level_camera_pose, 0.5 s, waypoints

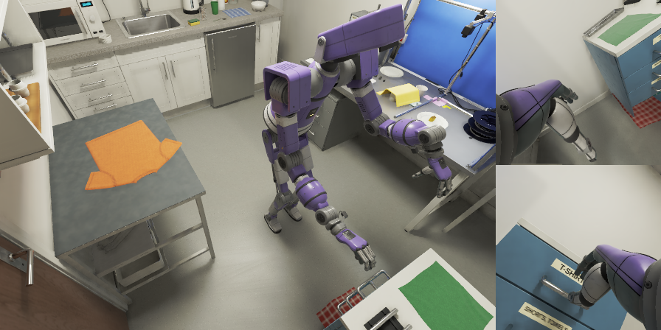R 451 952 352, 39 63 -67, 32 -78 -54, 35, tips 15 22 124, 21 72 125, 4 72 125, -12 72 122. L 761 844 638, 0 100 0, -52 0 85, 96, tips 15 12 123, 21 -106 124, 4 -106 125, -13 -107 122. Base. Camera 973, 0 75 66, 100 0 0
R613738338539563433532422446035t500500500i500500500m500500500r500500500 L690711409500600500448500585096t500500500i500500500m500500500r500500500 B500500500

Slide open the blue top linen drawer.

R618749327540562432531422446035
